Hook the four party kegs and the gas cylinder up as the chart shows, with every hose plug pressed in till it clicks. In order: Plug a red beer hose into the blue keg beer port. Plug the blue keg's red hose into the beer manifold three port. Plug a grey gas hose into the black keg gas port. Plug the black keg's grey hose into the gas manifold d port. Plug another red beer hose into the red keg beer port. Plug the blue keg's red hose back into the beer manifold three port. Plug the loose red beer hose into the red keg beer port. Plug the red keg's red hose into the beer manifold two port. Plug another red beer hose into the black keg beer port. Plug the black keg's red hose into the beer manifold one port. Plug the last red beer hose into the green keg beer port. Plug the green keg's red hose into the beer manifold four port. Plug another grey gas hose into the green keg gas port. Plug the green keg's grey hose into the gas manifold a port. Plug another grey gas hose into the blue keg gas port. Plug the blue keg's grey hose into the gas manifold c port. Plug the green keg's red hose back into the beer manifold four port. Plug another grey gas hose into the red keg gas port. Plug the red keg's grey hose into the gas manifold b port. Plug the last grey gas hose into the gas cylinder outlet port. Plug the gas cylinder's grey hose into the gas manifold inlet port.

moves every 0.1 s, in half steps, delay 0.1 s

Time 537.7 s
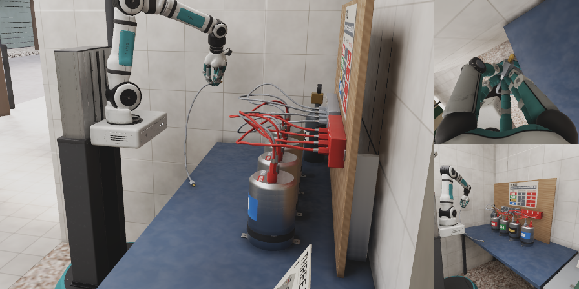C518 R504576730495595530487529405009t500476645i511500651m501503648r492507647l482492646e421491663

R626508461520540507500
R626508465526540508500
R625510468530538508500
R623514469534536506500
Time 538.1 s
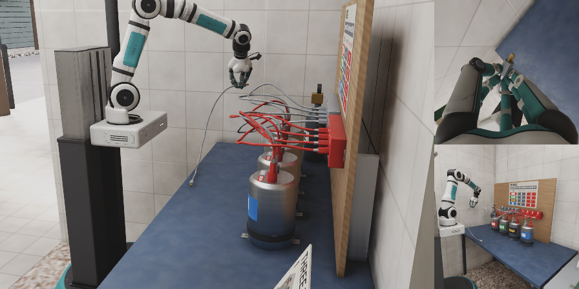C518 R532578722500589546457541420009t500476645i511500651m501503648r492507647l482492646e438495665

R623516469535536505500r522474473
R620520464532532502500
R618526461527526498500
R616532460517520497500
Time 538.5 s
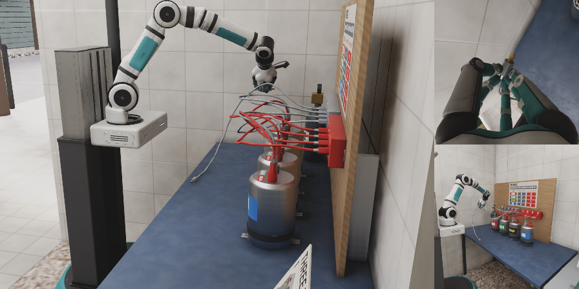C518 R560582716510576565436555446009t500476645i511500651m501503648r492507647l482492646e457503663

R610532463509512495500
R598520473
R581506480
R551500488
